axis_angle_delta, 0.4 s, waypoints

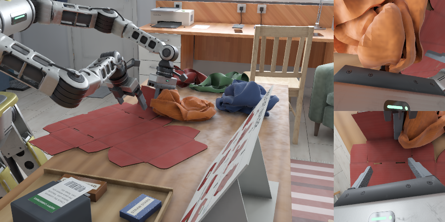R 425 165 57, 27 42 -86, 84 -54 0, 100. L 513 224 24, -22 -22 -95, -65 -69 31, 3. Base. Camera 579 -1168 534, -2 93 -35, 100 2 1

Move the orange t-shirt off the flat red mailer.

right position: -0.3 -0.7 -0.1; rotation: -0.11 0.16 0.98 2.6
left position: -0.2 0.2 -0.1; rotation: 0.29 -0.31 0.91 1.9; gripper: 0.0
